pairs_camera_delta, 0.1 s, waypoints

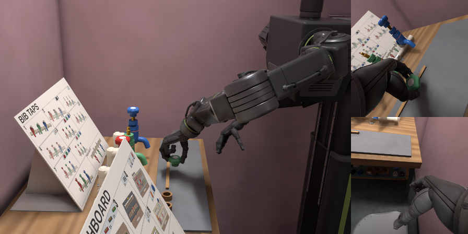R 216 128 1452, 6 97 -22, -89 16 43, 81, tips 13 -10 103, 18 89 104, 3 90 105, -11 90 102, -24 88 86. L -2 132 1173, -3 94 33, 91 16 -38, 35, tips 13 -14 105, 20 -62 105, 5 -61 105, -8 -35 49, -18 -34 44. Camera 570, 3 -94 -33

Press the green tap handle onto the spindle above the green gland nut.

R: position x=+0 y=+0 z=+1 rotation rx=+0.0 ry=-0.1 rz=+0.0 | L: position x=-7 y=-16 z=-5 rotation rx=+0.0 ry=+0.4 rz=+0.2 grip=-15 thumb thumb_x=+2 thumb_y=-28 thumb_z=-7 index index_x=-2 index_y=+15 index_z=-4 middle middle_x=+0 middle_y=+14 middle_z=-4 ring ring_x=+0 ring_y=-1 ring_z=-2 little little_x=+0 little_y=-1 little_z=-1
